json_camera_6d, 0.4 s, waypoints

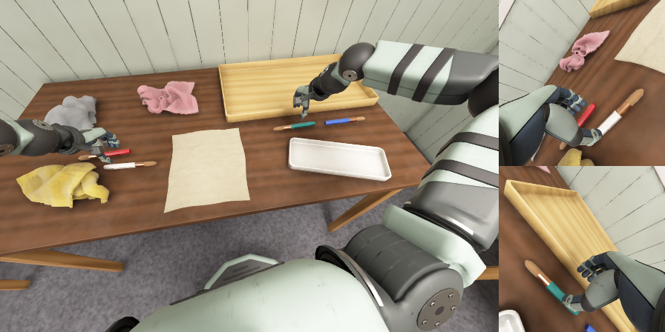R 175 -195 641, 0 54 84, -21 -83 52, 45, tips 13 11 104, 18 69 106, 3 68 105, -10 69 102. L -409 -41 548, 0 54 84, 10 84 -54, 46, tips 13 -10 105, 18 -69 106, 3 -69 105, -10 -69 102. Base. Head -18 57. Camera 523, 0 -54 -84
{"right": {"position": [0.175, -0.195, 0.641], "rotation": [-0.978, 0.175, -0.114, -0.209, -0.826, 0.524], "gripper": 0.045, "thumb": [0.013, 0.011, 0.104], "index": [0.018, 0.069, 0.106], "middle": [0.003, 0.068, 0.105], "ring": [-0.010, 0.069, 0.102]}, "left": {"position": [-0.409, -0.041, 0.548], "rotation": [0.995, -0.086, 0.058, 0.104, 0.838, -0.535], "gripper": 0.046, "thumb": [0.013, -0.010, 0.105], "index": [0.018, -0.069, 0.106], "middle": [0.003, -0.069, 0.105], "ring": [-0.010, -0.069, 0.102]}, "base": [0.000, 0.000, 0.000], "head": [-0.308, 0.994]}

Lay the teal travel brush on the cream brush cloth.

{"right": {"position": [0.174, -0.157, 0.708], "rotation": [-0.978, 0.175, -0.114, -0.209, -0.826, 0.524], "gripper": 0.045, "thumb": [0.013, 0.010, 0.104], "index": [0.018, 0.069, 0.106], "middle": [0.003, 0.068, 0.105], "ring": [-0.010, 0.069, 0.102]}, "left": {"position": [-0.405, 0.001, 0.611], "rotation": [0.995, -0.086, 0.058, 0.104, 0.838, -0.536], "gripper": 0.046, "thumb": [0.012, -0.010, 0.105], "index": [0.018, -0.069, 0.106], "middle": [0.004, -0.068, 0.105], "ring": [-0.010, -0.069, 0.102]}, "base": [0.000, 0.000, 0.000], "head": [-0.308, 0.994]}
